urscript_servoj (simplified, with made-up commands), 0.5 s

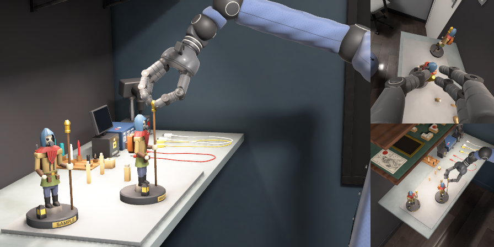R joints 111 55 -88 103 -61 30 141, 800 -169 283, 20 67 -72, 93 10 36, 13, tips 0 -16 176, 15 25 178, -15 16 178. Torso joints 499. Base. Camera -166 1153 548, 54 -82 -20, -84 -55 -2
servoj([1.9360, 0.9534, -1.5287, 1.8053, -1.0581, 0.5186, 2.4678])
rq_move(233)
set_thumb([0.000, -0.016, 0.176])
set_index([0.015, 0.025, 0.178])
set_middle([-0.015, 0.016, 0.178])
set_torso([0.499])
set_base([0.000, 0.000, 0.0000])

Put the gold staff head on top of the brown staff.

servoj([1.9278, 0.9572, -1.5282, 1.8116, -1.0536, 0.5121, 2.4673])
rq_move(255)
set_thumb([0.000, -0.013, 0.175])
set_middle([-0.015, 0.012, 0.177])
set_base([0.000, 0.000, -0.0001])
